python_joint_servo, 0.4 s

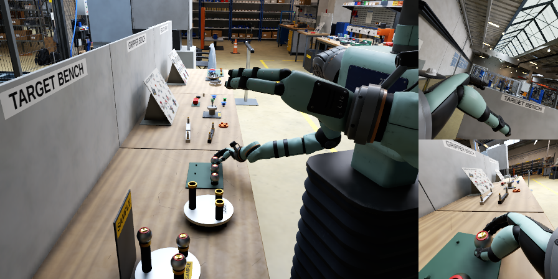R joints -22 13 21 91 -31 -39 151, 264 -588 36, 78 -25 -57, -31 -95 0, 32, tips 13 15 104, 20 60 105, 6 60 105. L joints 28 65 1 110 114 -39 53, 482 240 569, 19 -95 -23, -92 -10 -38, 81, tips 13 10 103, 18 -89 104, 3 -89 105. Torso joints 458. Base. Camera 677 619 672, -28 -88 -39, -96 29 2
right.servo_j([-0.388, 0.229, 0.365, 1.585, -0.546, -0.674, 2.640])
right.gripper.move(0.032)
right.move_thumb(0.013, 0.015, 0.104)
right.move_index(0.020, 0.060, 0.105)
right.move_middle(0.006, 0.060, 0.105)
left.servo_j([0.491, 1.127, 0.015, 1.920, 1.990, -0.685, 0.921])
left.gripper.move(0.081)
left.move_thumb(0.013, 0.010, 0.103)
left.move_index(0.018, -0.089, 0.104)
left.move_middle(0.003, -0.089, 0.105)
torso.move(0.458)
base.move(0.000, 0.000, 0.000)

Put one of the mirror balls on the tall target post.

right.servo_j([-0.407, 0.227, 0.360, 1.669, -0.468, -0.736, 2.589])
right.gripper.move(0.017)
right.move_thumb(0.014, 0.028, 0.102)
right.move_index(0.019, 0.052, 0.104)
right.move_middle(0.005, 0.053, 0.103)
left.servo_j([0.489, 1.126, 0.016, 1.920, 1.992, -0.686, 0.920])
